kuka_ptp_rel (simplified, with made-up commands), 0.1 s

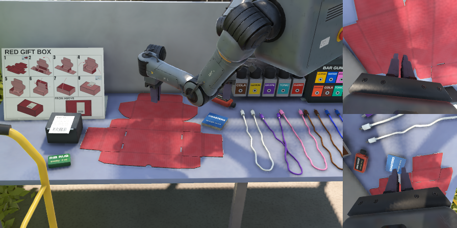R joints 88 6 -117 117 -66 -14 154, 281 -11 157, 0 0 -100, -71 70 0, 12. L joints 26 -6 3 67 -64 -98 83, 536 141 83, 0 0 -100, -33 94 0, 12. Torso joints 562. Base. Camera -583 1120 997, 60 -58 -56, -68 -73 2

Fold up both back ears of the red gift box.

R: PTP_REL {A1 -0.95, A2 -1.45, A3 -1.07, A4 -2.84, A5 1.32, A6 -0.01, A7 -1.29}
L: PTP_REL {A1 0.98, A2 2.04, A3 0.42, A4 -1.64, A5 1.18, A6 1.81, A7 -0.36}
